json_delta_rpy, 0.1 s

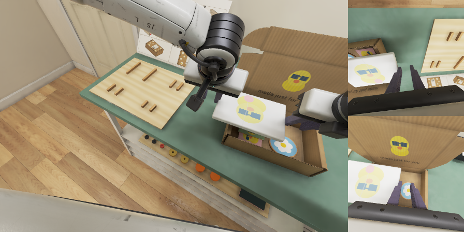R 429 -286 893, 47 -14 -87, -27 -96 0, 29. L 495 -50 894, 47 -11 -88, 26 97 1, 29. Base. Head 9 53. Camera 144 12 1232, 60 10 -79, 16 -99 0

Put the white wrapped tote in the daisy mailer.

{"right": {"position": {"x": -4.0, "y": -17.0, "z": -1.5}, "rotation": {"roll": -0.1, "pitch": -0.2, "yaw": 0.0}}, "left": {"position": {"x": -4.4, "y": -17.4, "z": -1.0}, "rotation": {"roll": 0.0, "pitch": -0.2, "yaw": 0.2}, "grip": 0.23}}
